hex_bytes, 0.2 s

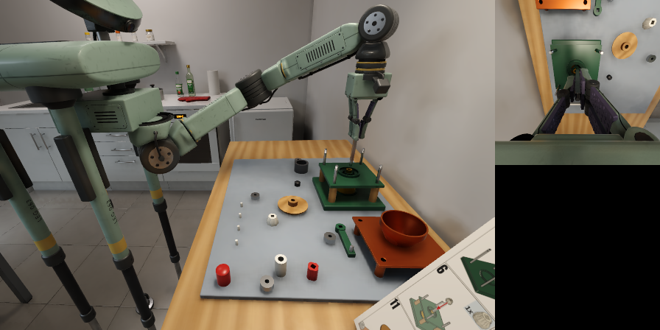R 288 203 578, -1 100 0, -100 -1 5, 7. Base. Camera 429, -2 45 89, 100 4 0

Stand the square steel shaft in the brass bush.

7937E6871800800800FFF800800800
